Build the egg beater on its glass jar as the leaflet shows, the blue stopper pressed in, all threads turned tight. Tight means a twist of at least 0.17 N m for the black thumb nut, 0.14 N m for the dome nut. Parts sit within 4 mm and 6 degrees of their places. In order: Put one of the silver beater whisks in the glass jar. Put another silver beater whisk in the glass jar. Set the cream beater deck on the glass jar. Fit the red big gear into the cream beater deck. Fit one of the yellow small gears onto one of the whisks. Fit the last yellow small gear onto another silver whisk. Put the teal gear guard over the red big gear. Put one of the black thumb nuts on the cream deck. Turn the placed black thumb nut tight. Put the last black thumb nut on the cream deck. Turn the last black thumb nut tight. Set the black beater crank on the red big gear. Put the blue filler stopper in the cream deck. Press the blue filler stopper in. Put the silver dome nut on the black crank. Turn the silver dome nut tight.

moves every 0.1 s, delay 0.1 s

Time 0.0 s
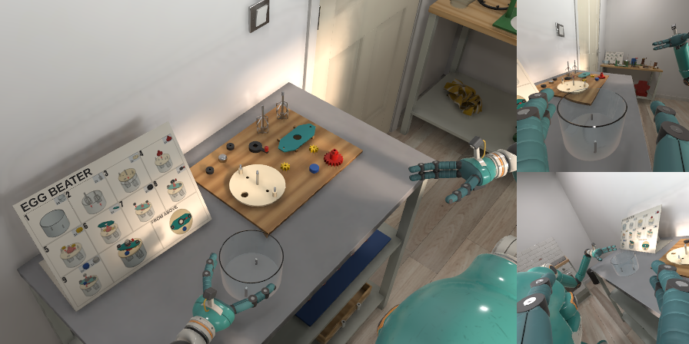C546 R599724454405507468473538588126t500425646i512574647m488574647e692780450 L490756414548508587587500452126t500575645i512426647m488426647e493799315

hold
R500496499e493502504 L500496500
R501488499501500501500e483502508 L500487500501500501500e498486496
R501479499e478497510 L500477500e497475494
R501474499e478489510 L501472499e498470495
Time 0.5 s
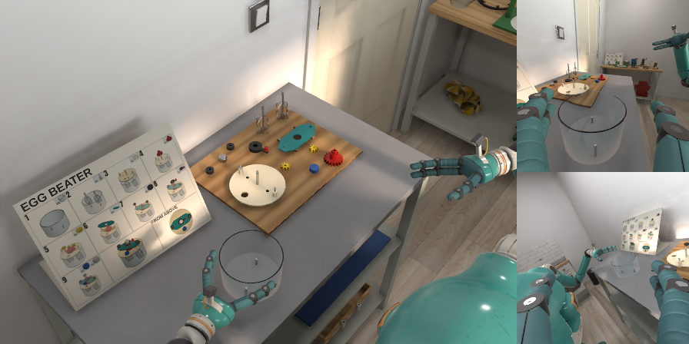C546 R599721454405506468473537589126t500425646i512574647m488574647e689781452 L490752414548507587587501452126t500575645i512426647m488426647e493796314

R501473499e480485508 L501472499500500500500e499470495
R500478500e483485504 L500478500e502472495
R499486501e486489496 L499488501e506475494
R498496503499500499500e488495493 L499499501499500499500e507483493
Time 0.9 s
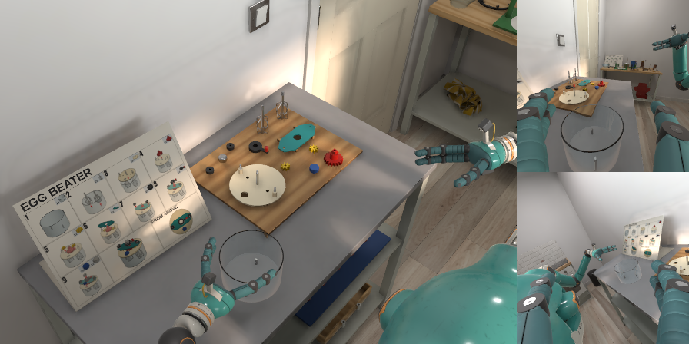C546 R600710453405506468473537589126t500425646i512574647m488574647e680775455 L490741414548507587587502451126t500575645i512426647m488426647e492784313

R498502502e493500496 L500504500498500499500
R499503501e498502500 L500505500
L500500500500500500500
hold
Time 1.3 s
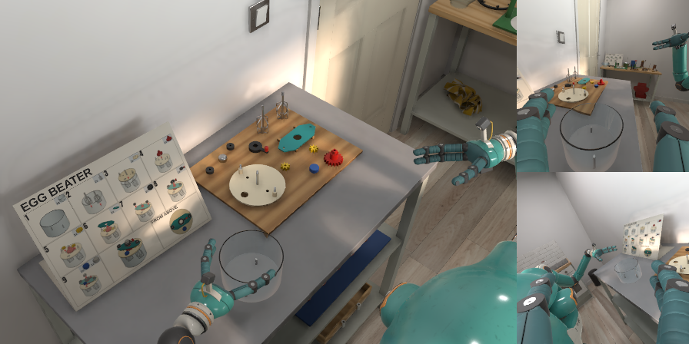C546 R599710454406507468473539588126t500425646i512574647m488574647e677774453 L490743414548508587587499451126t500575645i512426647m488426647e494779310

L500498500
hold
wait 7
R500498500t500502500i500498500m500498500
R500496500t500511500i500489500m500489500
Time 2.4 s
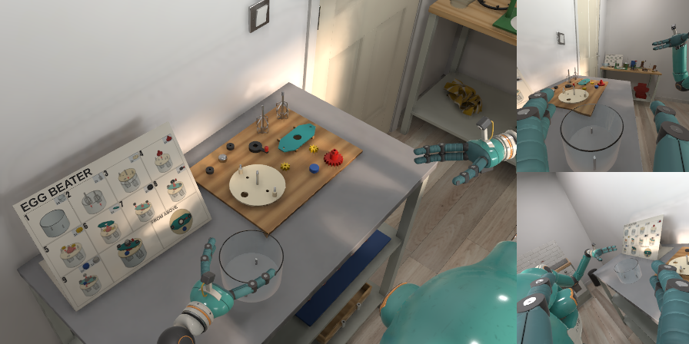C546 R599710454405507468473538588126t500425646i512574647m488574647e677774453 L490742414548508587587500451126t500575645i512426647m488426647e494779311

Rt500512500i500488500m500488500
Rt500511500i500489500m500489500
Rt500508499i500490499m500490499
Rt500506500i500489500m500489500
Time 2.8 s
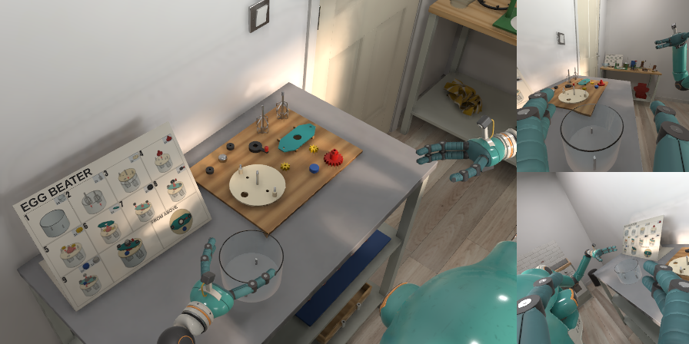C546 R599709454405507468473538588108t500437646i512562647m488562647e677773454 L490742414548508587587500451126t500575645i512426647m488426647e494779311

Rt500505500i500489500m500489500
Rt500506500i500488500m500488500
Rt500507500i500489500m500489500
R499500500500500499500t500508500i500489500m500489500
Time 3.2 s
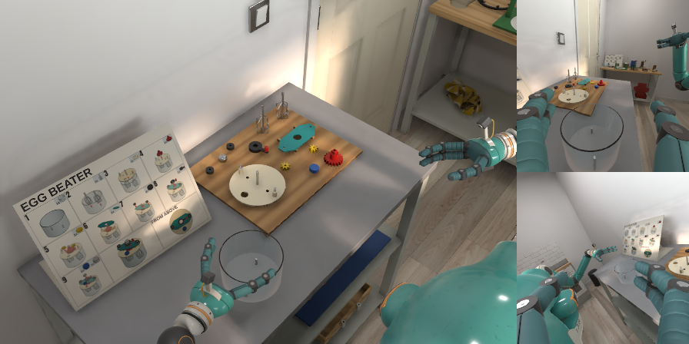C546 R599709454405507468473538588089t500444646i512549647m488549647e677773454 L490742414548508587587500451126t500575645i512426647m488426647e494779311

R497501501500499498500t500508500i500488500m500488500
R495502503500497498500t500509500i500488500m500488500
R493503504500496497500t500509500i500488500m500488500
R490504504499496496500t500509500i500488500m500488500
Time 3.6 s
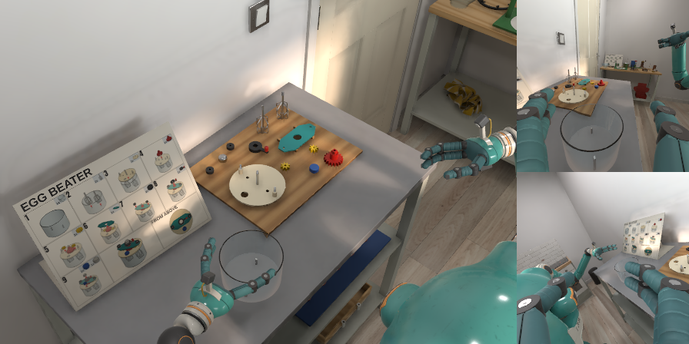C546 R598709454406509466472539588066t500453646i512536647m488536647e677772456 L490742414548508587587500451126t500575645i512426647m488426647e494779311

R488505505499496495500t500510500i500488500m500488500
R486506507500495494500t500512500i500488500m500488500
R484508508500494492500t500512500i500494500m500494500
R482511508500494491500t500512500i500495500m500495500
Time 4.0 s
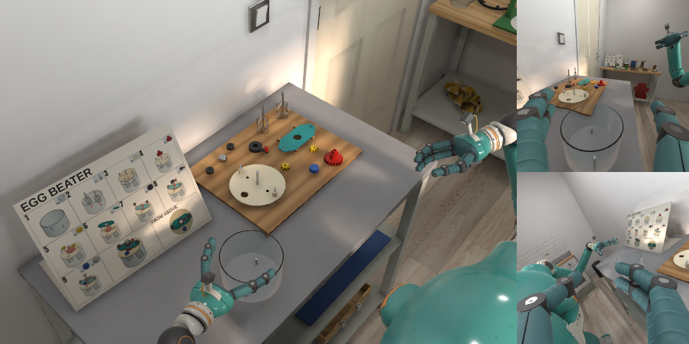C546 R593712456410515460469542585041t500464646i512523647m488523647e675768460 L490742414548508587587500451126t500575645i512426647m488426647e494779311

R481513509500494490500t500513500
R481515510500494489500t500509497i500491497m500491497e496480516
R481518511500494487500t500503500i500499500m500499500e497477516
R481521513500495485500t500502500i500501500m500501500e496475517
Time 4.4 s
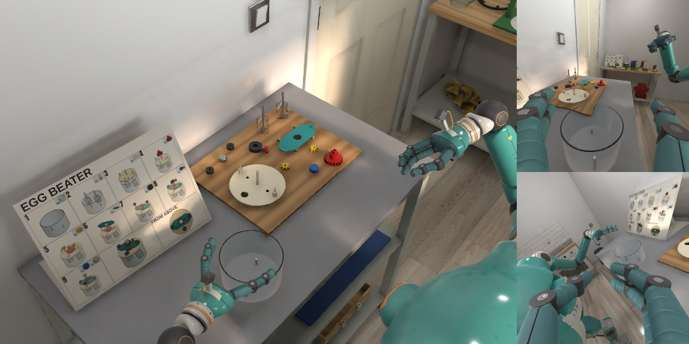C546 R585718460417528451467547582021t500479646i512517647m488517647e672761468 L490742414548508587587500451126t500575645i512426647m488426647e494779311

R482523515500496485500e495474516
R485526517501497484500e496474515
R489528519501498483500e497472514
R493532523501499481500e497470512
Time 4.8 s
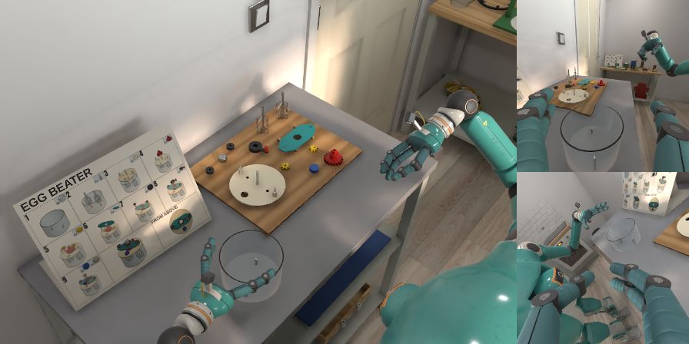C546 R578728466430545445473553580020t500480646i512518646m488518646e670750474 L490742414548508587587500451126t500575645i512426647m488426647e494779311

R498532526502500481500e498469511
R504532529502502480500e499468509
R510533532502504479500e501469507
R516528535502507479500e502466505
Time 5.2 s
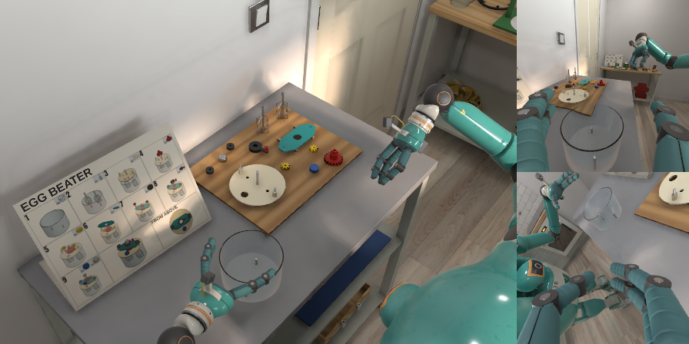C546 R577743477446564446488558580020t500481646i512518647m488518647e669738479 L490742414548508587587500451126t500575645i512426647m488426647e494780311

R521526538501511478500e502468504
R526520541501516477500e503468502
R530516542502521476500e504469500
R535510543503526476500e505468498
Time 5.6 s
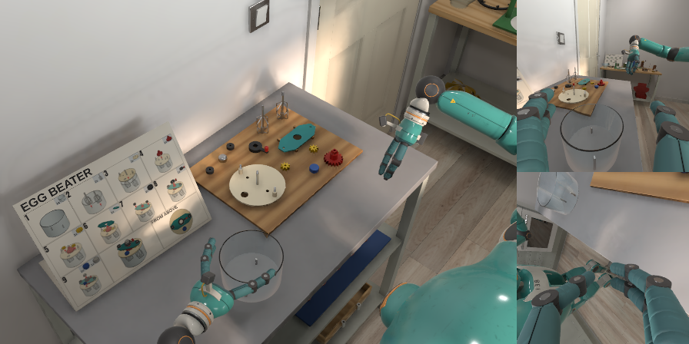C546 R586754493462580454520556581020t500481646i512518647m488518647e670724481 L490742414548508587587500451126t500575645i512426647m488426647e494780311

R538505544503530477500e505470497
R542499544503534478500e505471496
R545496542504536479500e507475494
R549492539505537482500e510476492
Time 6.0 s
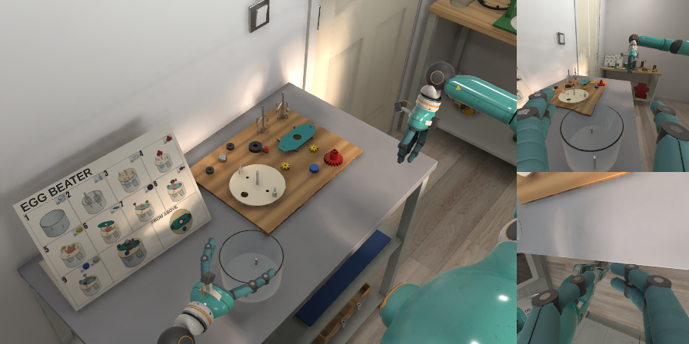C546 R603757513476592470568538562020t500481646i512518647m488518647e672711480 L490742414548508587587500451126t500575645i512426647m488426647e494779311

R551492535505537484500e511479491
R552489531505536486500e510480490 Le500498500
R553490526504534487500e510483489
R552491522504532489500e510487490
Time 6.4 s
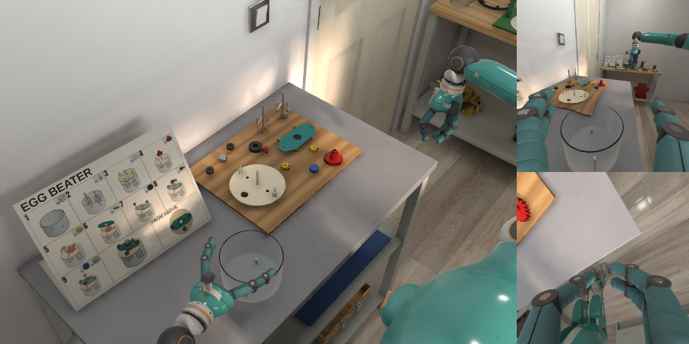C546 R625753529488598487598514517020t500481646i512518647m488518647e676701476 L490742414548508587587500451126t500575645i512426647m488426647e494779311

R550490518504530491500e510489490
R547492513504528492500e511492490
R543493509504525493500e510493491
R539494507503522494500e508493492
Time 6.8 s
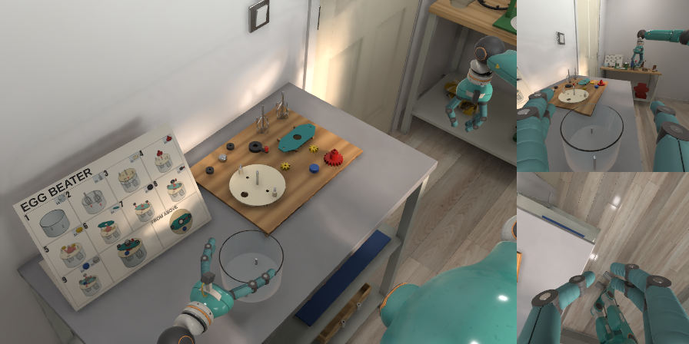C546 R647750537499600496596500472020t500481646i512518647m488518647e680697472 L490742414548508587587500451126t500575645i512426647m488426647e493779311

R534496505502519496500
R529496503502516497500
R523498501502512497500
R516498501501509498500
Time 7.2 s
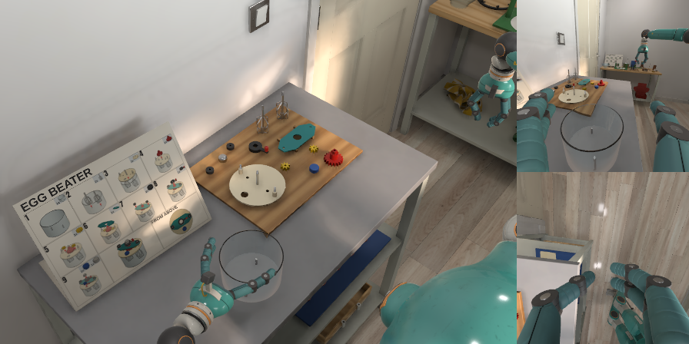C546 R662747539504600499584496446020t500481646i512518647m488518647e684695469 L490742414548508587587500451126t500575645i512426647m488426647e494779311

R509499500501505499500
R503500500500502499500
hold
hold
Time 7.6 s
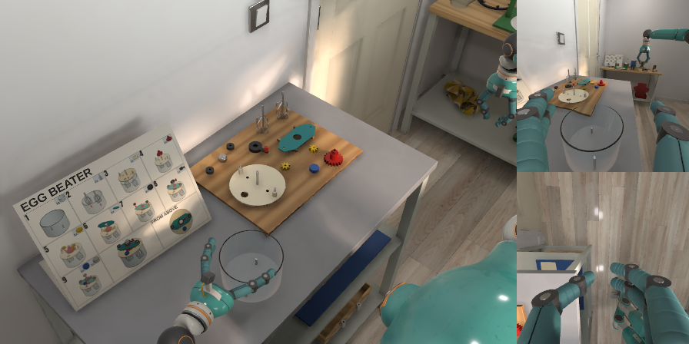C546 R667747539507600500578495438020t500481646i512518647m488518647e685695468 L490742414548508587587500451126t500575645i512426647m488426647e494779311

hold
R500500500
B500499503
B500495510
B500491520
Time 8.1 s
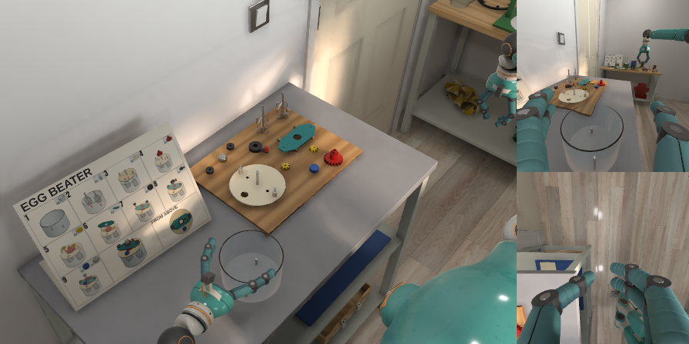C546 R666747540507600500579495438020t500481646i512518647m488518647e685695468 L490742414548508587588500452126t500575645i512426647m488426647e494779310

B500487531
B501483540
B501478548
B501475555
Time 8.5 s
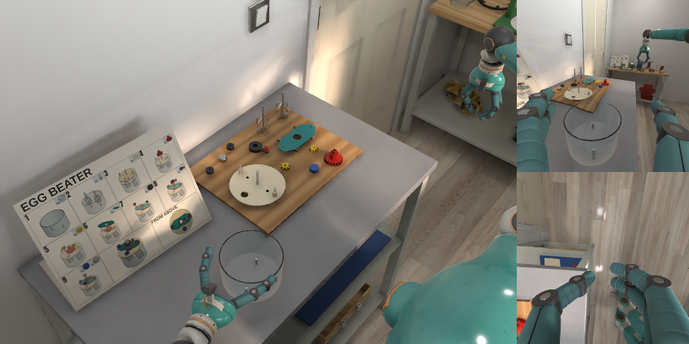C546 R655747548507600501584495445020t500481646i512518647m488518647e679695479 L489742408541508591591500459126t500575645i512426647m488426647e502779305

B501472562
B502470568
B502468573
B503466577
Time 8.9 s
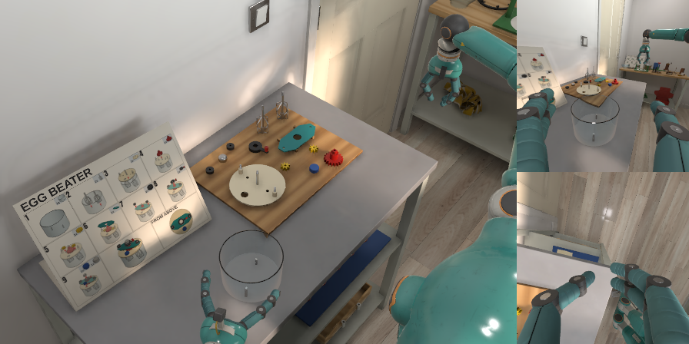C546 R628747563507600502592495461020t500481646i512518647m488518647e664695499 L491742395523508597597500476126t500575645i512426647m488426647e522779296

B503465580
B503464582
B502464582
B502465581
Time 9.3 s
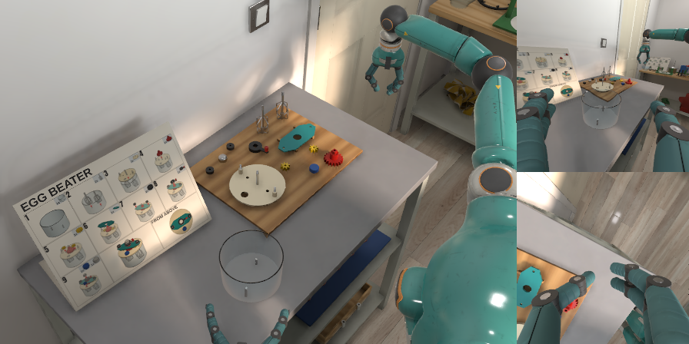C546 R589747575506600503599494484020t500481646i512518647m488518647e639695521 L495742379500508600600500500126t500575645i512426647m488426647e549779290

B503465579
B503467575
B502469571
B501471566
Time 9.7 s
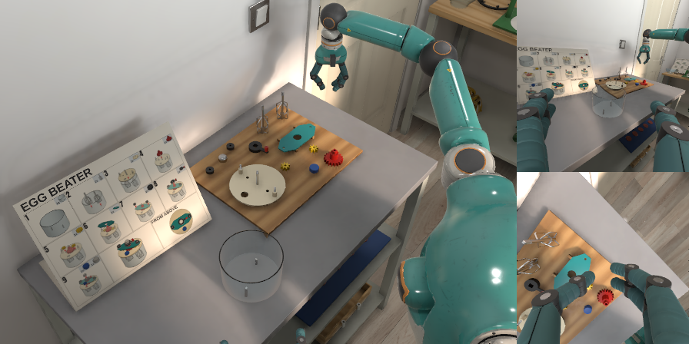C546 R549747577505600505600494508020t500481646i512518647m488518647e610695537 L504742365476508597597500524126t500575645i512426647m488426647e577779291

B501474559
B501477552
B501481543
B501485535
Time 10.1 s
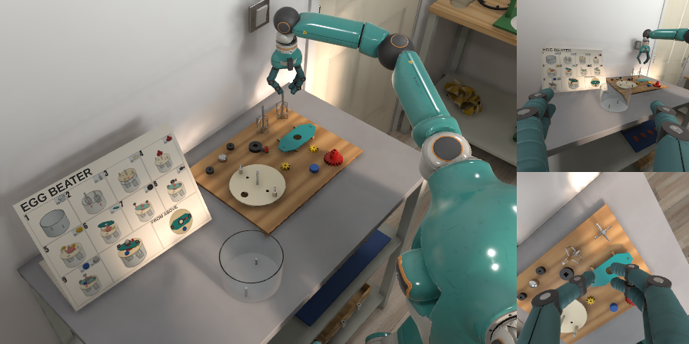C546 R518747572504600505596494526020t500481646i512518647m488518647e586695544 L512742355459508591591500541126t500575645i512426647m488426647e598779296

B500489526
B500493516
hold
hold
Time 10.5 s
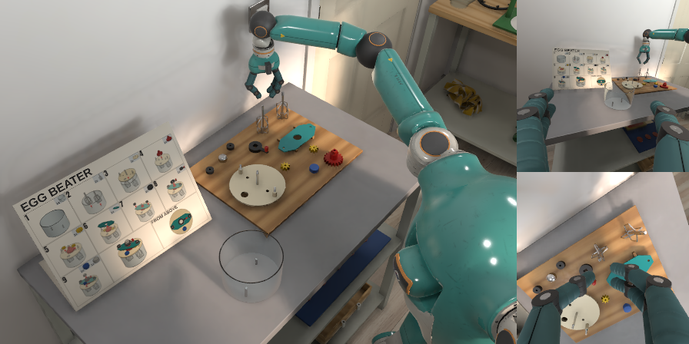C546 R505747568504600506594494534020t500481646i512518647m488518647e575695545 L517742351452508587588500548126t500575645i512426647m488426647e607779300

hold
hold
hold
hold
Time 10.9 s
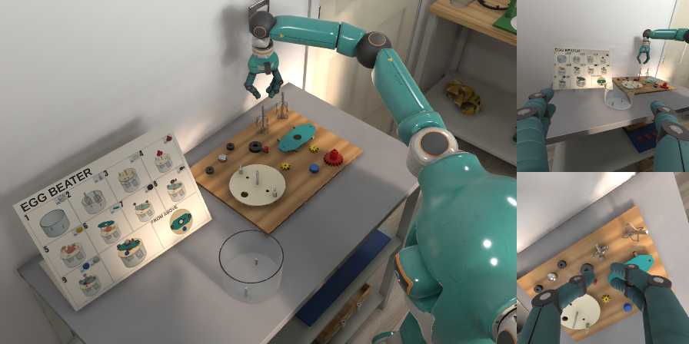C546 R505747568504600506594495534020t500481646i512518647m488518647e575695545 L517742351452508587588500548126t500575645i512426647m488426647e607779300

hold
hold
R500506500
R499513501
R499519502
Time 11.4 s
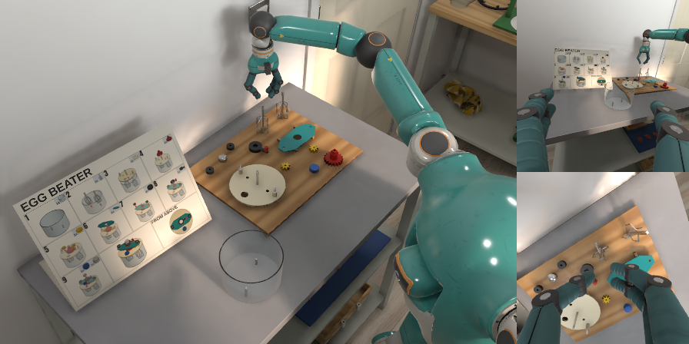C546 R505748568504600506594495534020t500481646i512518647m488518647e575695545 L517742351452508587588500548126t500575645i512426647m488426647e607779300

R499522502501500499500
R499520501
R499516500
R500512500
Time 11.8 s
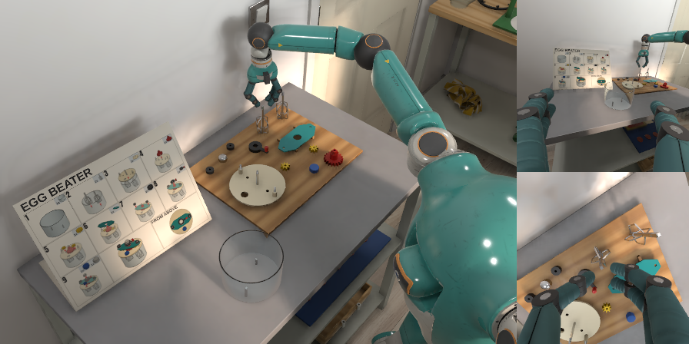C546 R504756569505600507594493534020t500481646i512518647m488518647e574696546 L517742351452508587588500548126t500575645i512426647m488426647e607779300

R500509500
R499506501
R499504501
R500502500
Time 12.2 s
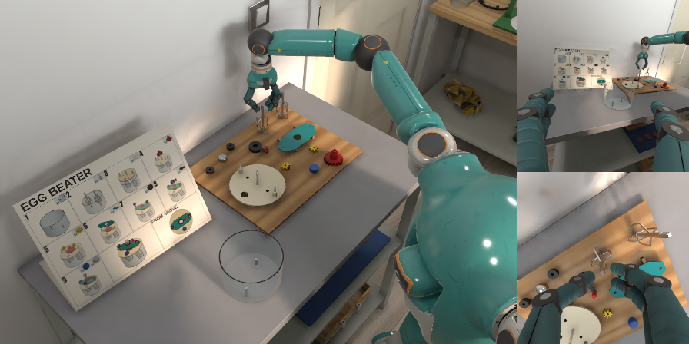C546 R504761569505600507594493534020t500481646i512518647m488518647e574697546 L517742351452508587588500548126t500575645i512426647m488426647e607779300

hold
hold
hold
Rt500505500i500495500m500495500
hold
